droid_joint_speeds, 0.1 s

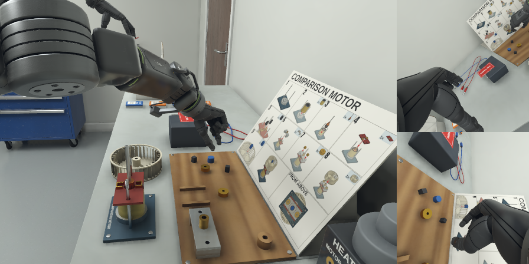R joints 102 5 -117 73 68 -41 26, 643 56 959, 35 -28 -89, 61 79 -1, 13, tips 13 21 104, 12 57 106, 5 37 62, -8 34 56, -18 33 50. L joints 43 115 -20 118 107 -67 19, 384 421 1169, 0 0 -100, -100 0 0, 81, tips 13 10 103, 18 -89 104, 3 -90 105, -11 -90 102, -24 -88 86. Torso joints 705. Base. Camera 487 -562 1266, 16 90 -40, 99 -16 4

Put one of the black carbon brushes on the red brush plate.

[-0.32, -0.28, -0.05, -0.65, -0.07, 0.44, -0.67, 0.83, 0.000, 0.000, 0.000, 0.000, 0.000, 0.000, 0.000, 0.000, 0.000, 0.000, 0.000, 0.000, 0.000, 0.000, 0.000, -0.01, 0.00, 0.01, 0.00, 0.00, -0.01, 0.00, 0.00, 0.000, 0.000, 0.000, 0.000, 0.000, 0.000, 0.000, 0.000, 0.000, 0.000, 0.000, 0.000, 0.000, 0.000, 0.000, -0.002, 0.000, 0.000, 0.00]
